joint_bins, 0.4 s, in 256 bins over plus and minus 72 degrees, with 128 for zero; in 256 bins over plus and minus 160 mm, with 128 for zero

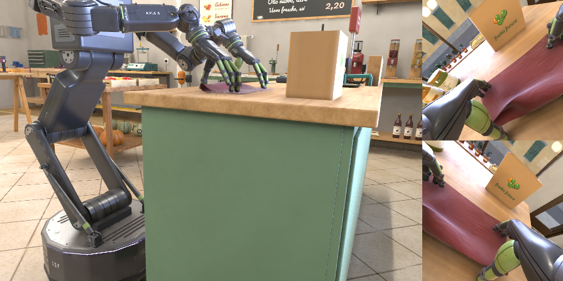R joints 71 21 -73 74 43 -71 53, 634 -88 896, -2 1 -100, 100 0 -2, 96, tips 15 -9 124, 21 106 124, 4 113 123, -13 102 122, -28 101 104. L joints 52 11 -35 75 18 -83 30, 638 121 895, -2 0 -100, -100 -1 2, 96, tips 15 8 124, 22 -113 121, 4 -112 123, -12 -100 122, -28 -103 103. Torso joints 410. Camera 1068 -929 948, -46 86 -23, 88 48 2

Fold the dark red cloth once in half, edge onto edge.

127 129 128 131 127 127 130 255 128 129 128 128 125 129 128 116 132 128 129 128 128 128 128 126 129 128 132 128 126 129 255 128 126 129 128 139 133 128 134 131 128 125 128 128 128 128 128
